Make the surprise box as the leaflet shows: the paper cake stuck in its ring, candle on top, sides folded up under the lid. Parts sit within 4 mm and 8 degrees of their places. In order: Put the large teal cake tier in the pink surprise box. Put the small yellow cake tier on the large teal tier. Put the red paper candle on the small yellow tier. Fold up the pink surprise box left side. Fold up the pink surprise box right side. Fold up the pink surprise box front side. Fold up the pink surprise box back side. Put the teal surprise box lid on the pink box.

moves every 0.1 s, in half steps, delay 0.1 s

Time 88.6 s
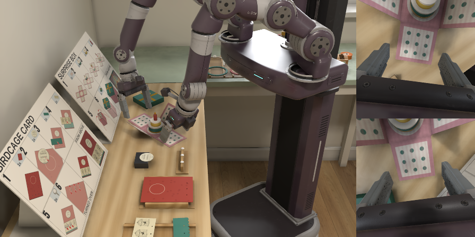C531 R456689575517597481426500433094e480575596 L489689537471590533575500567094e526571521

R506522501 L503520500
R503518500 L503518500
hold
hold
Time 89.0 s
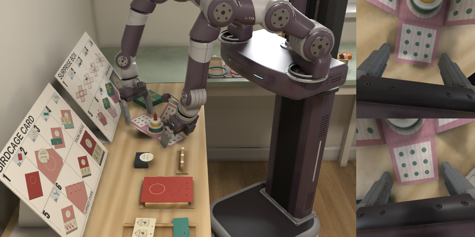C531 R457694575517597481426500433094e478578595 L488694537471590533575500566094e524575521

hold
R502504499498500501483 L501502502500500500483
hold
R502504499
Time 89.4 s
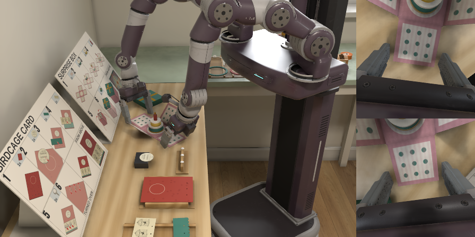C531 R457694575517597481426500433089e478579595 L489694537470590533575500567088e524576521

hold
hold
R502504499498500501496 L501502502500500500496
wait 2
R503494498502500503500 L501494502498500497500
R502486496505500506500 L500486503494500495500
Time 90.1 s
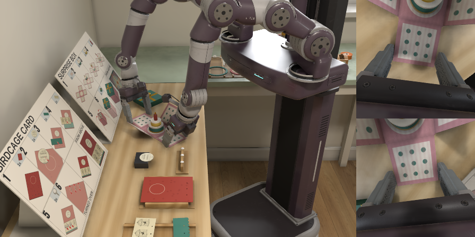C531 R457694575517597482426500433080e478579595 L489694537471590532575500567080e524576521

R505476494506500508500 L496476505493500493500
R510470490506500508500 L495472511493502493500
R513470488504500505500 L492470513496502495500
R513472488 L492472513
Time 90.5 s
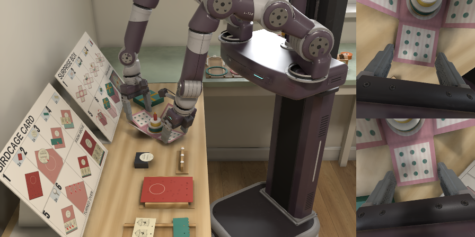C531 R457691575511598487426499433080e481573593 L488690537475593527575501567080e525571524

R513478488 L491478511
R512484489 L490482510
R509492491
R506498495498502497500 L494498505502502503500
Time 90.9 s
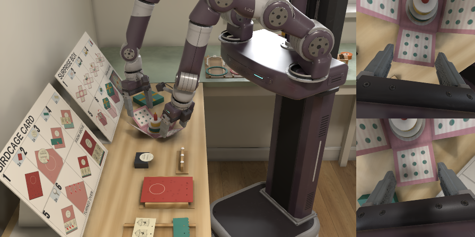C531 R459686573510599488426499433080e484569592 L487685539477594526575500566080e526567526

R508506504491510491500 L493504498509510509500
R511512512485518486500 L490510490515518514500
R513516518481522484500 L489514485518520514500
R516518518478524484500 L488514484517520513500
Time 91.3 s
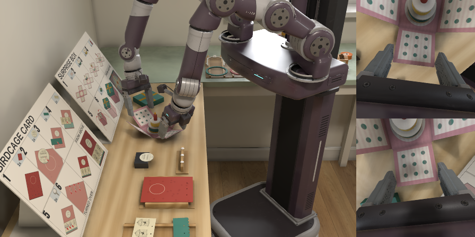C531 R459687575515597480421499438080e482570595 L486687537475590535581500559080e526569522

R517516517479522485500 L487514485518518511500
R518514514481520487512 L488514487518516511512
R513508508489512491500 L493508490510508507500
hold
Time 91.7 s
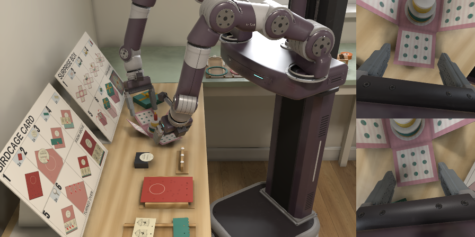C531 R462690578520591464413500451092e479575603 L484690534474583549589500546092e524577513

R504498502500502500500
R504498502498502501500
R501500502492500496500 L503504498
R500504503483498490500 L504510495
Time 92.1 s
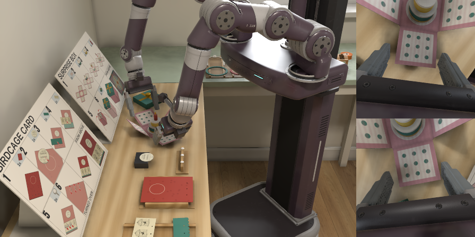C531 R462690578520591463412500452092e478575605 L484690534474583549588500547092e524578512

R499506506480500490500 L504510495
R499504506484500492500
R501500502489500495500
R503498500
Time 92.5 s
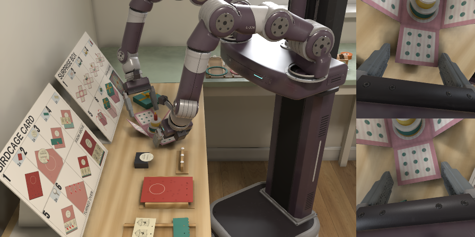C531 R461692579526584453412500452092e475581609 L484692533474583549588500547092e524579512

hold
hold
R502498499500500500485 L502498499501500502485
hold
